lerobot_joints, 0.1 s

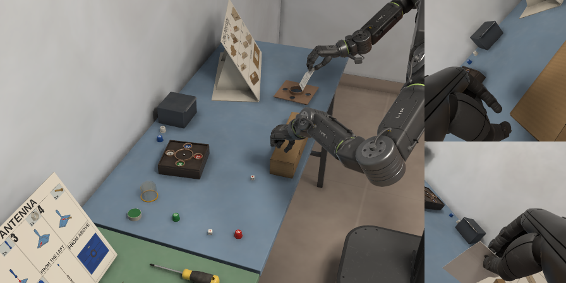R joints 46 79 -85 132 -35 -31 103, 449 -200 968, 52 26 -82, 73 36 57, 0, tips 12 34 104, 17 44 105, 3 43 105, -11 40 101, -23 40 92. L joints 32 69 -58 123 35 -44 46, 449 216 904, 6 -11 -99, -94 34 -9, 6, tips 13 -26 104, 13 -52 105, 5 -37 62, -8 -34 55, -17 -33 50. Torso joints 779. Base. Camera 170 1531 1920, 29 -75 -60, -94 -35 -3
{"right_j1.pos": 45.5, "right_j2.pos": 79.0, "right_j3.pos": -84.5, "right_j4.pos": 131.9, "right_j5.pos": -34.6, "right_j6.pos": -31.0, "right_j7.pos": 102.6, "right_grip.pos": 0, "right_thumb_x.pos": 12.2, "right_thumb_y.pos": 34.4, "right_thumb_z.pos": 103.7, "right_index_x.pos": 17.1, "right_index_y.pos": 43.8, "right_index_z.pos": 104.7, "right_middle_x.pos": 3.4, "right_middle_y.pos": 42.9, "right_middle_z.pos": 105.3, "right_ring_x.pos": -10.7, "right_ring_y.pos": 40.0, "right_ring_z.pos": 101.3, "right_little_x.pos": -23.4, "right_little_y.pos": 40.1, "right_little_z.pos": 92.0, "left_j1.pos": 31.5, "left_j2.pos": 68.6, "left_j3.pos": -58.4, "left_j4.pos": 123.5, "left_j5.pos": 35.1, "left_j6.pos": -43.9, "left_j7.pos": 46.1, "left_grip.pos": 8, "left_thumb_x.pos": 13.1, "left_thumb_y.pos": -25.5, "left_thumb_z.pos": 103.8, "left_index_x.pos": 13.3, "left_index_y.pos": -52.4, "left_index_z.pos": 104.6, "left_middle_x.pos": 5.0, "left_middle_y.pos": -36.5, "left_middle_z.pos": 61.7, "left_ring_x.pos": -8.4, "left_ring_y.pos": -33.8, "left_ring_z.pos": 55.2, "left_little_x.pos": -17.4, "left_little_y.pos": -33.1, "left_little_z.pos": 49.8, "t1.pos": 779.0, "forward.pos": 0.0, "left.pos": 0.0, "turn_left.pos": 0.0}

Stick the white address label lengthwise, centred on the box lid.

{"right_j1.pos": 48.1, "right_j2.pos": 73.5, "right_j3.pos": -85.0, "right_j4.pos": 128.9, "right_j5.pos": -32.3, "right_j6.pos": -22.0, "right_j7.pos": 97.4, "right_grip.pos": 0, "right_thumb_x.pos": 11.2, "right_thumb_y.pos": 42.9, "right_thumb_z.pos": 100.7, "right_index_x.pos": 17.1, "right_index_y.pos": 38.3, "right_index_z.pos": 102.7, "right_middle_x.pos": 3.4, "right_middle_y.pos": 38.9, "right_middle_z.pos": 103.3, "right_ring_x.pos": -10.2, "right_ring_y.pos": 39.6, "right_ring_z.pos": 101.1, "right_little_x.pos": -23.4, "right_little_y.pos": 40.0, "right_little_z.pos": 92.0, "left_j1.pos": 35.7, "left_j2.pos": 64.2, "left_j3.pos": -61.2, "left_j4.pos": 119.0, "left_j5.pos": 47.0, "left_j6.pos": -43.9, "left_j7.pos": 36.4, "left_grip.pos": 2, "left_thumb_x.pos": 13.1, "left_thumb_y.pos": -29.6, "left_thumb_z.pos": 103.1, "left_index_x.pos": 13.4, "left_index_y.pos": -48.2, "left_index_z.pos": 103.9, "left_middle_x.pos": 5.0, "left_middle_y.pos": -36.6, "left_middle_z.pos": 62.6, "left_ring_x.pos": -8.1, "left_ring_y.pos": -33.9, "left_ring_z.pos": 54.7, "left_little_x.pos": -17.5, "left_little_y.pos": -32.6, "left_little_z.pos": 50.1, "t1.pos": 779.0, "forward.pos": -0.1, "left.pos": 0.0, "turn_left.pos": 0.0}
